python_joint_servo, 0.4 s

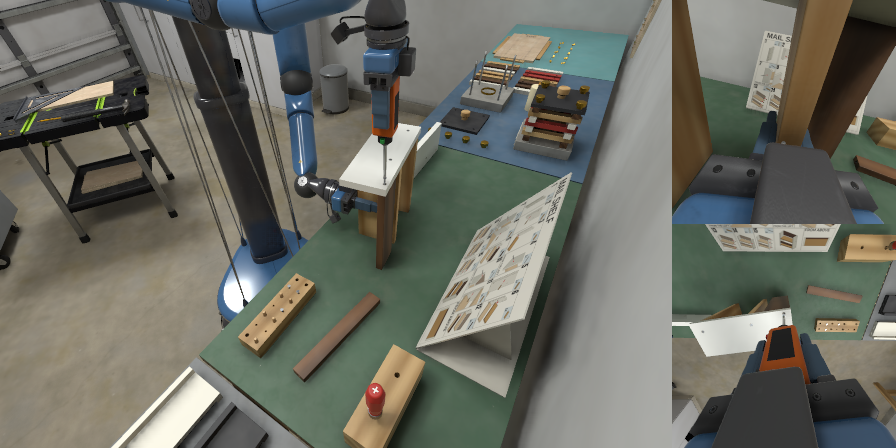R joints -46 72 33 0 -104 -1, 549 270 1241, 1 2 -100, 73 -69 -1, 46. L joints -16 -10 68 -106 -64 125, 456 309 930, 72 70 -1, 70 -72 0, 22. Torso joints 831. Base. Camera 1092 -9 1557, -69 21 -70, 35 93 -7
right.servo_j([-0.799, 1.254, 0.575, 0.006, -1.808, -0.013])
right.gripper.move(0.046)
left.servo_j([-0.274, -0.169, 1.186, -1.853, -1.121, 2.181])
left.gripper.move(0.022)
torso.move(0.831)
base.move(0.000, 0.000, 0.000)

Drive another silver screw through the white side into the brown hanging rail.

right.servo_j([-0.799, 1.245, 0.527, 0.005, -1.757, -0.006])
right.gripper.move(0.037)
left.servo_j([-0.273, -0.169, 1.187, -1.867, -1.125, 2.182])
left.gripper.move(0.000)
